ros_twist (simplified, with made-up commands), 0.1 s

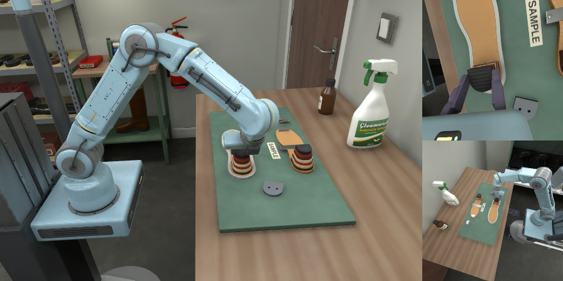R 570 -18 86, -2 53 -85, 100 2 -1, 41. Base. Camera 456 -762 584, 0 85 -52, 100 -3 -4

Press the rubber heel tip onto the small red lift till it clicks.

twist: {linear: {x: 0.000, y: 0.000, z: 0.000}, angular: {x: 0.00, y: 0.00, z: 0.00}}
gripper: {position: 0.032}
cmd_vel: {linear: {x: 0.000, y: 0.000}, angular: {z: 0.00}}
